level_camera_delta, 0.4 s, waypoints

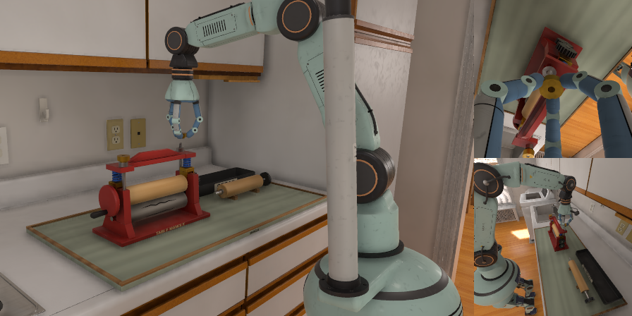R -150 176 1150, 0 100 -1, 74 -1 -67, 22, tips 0 -21 146, 17 8 146, -16 9 146. Base. Camera 426, 1 21 98, 100 -4 0

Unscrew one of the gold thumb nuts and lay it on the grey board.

R539505473500527499485t500515494i487489492m513487492
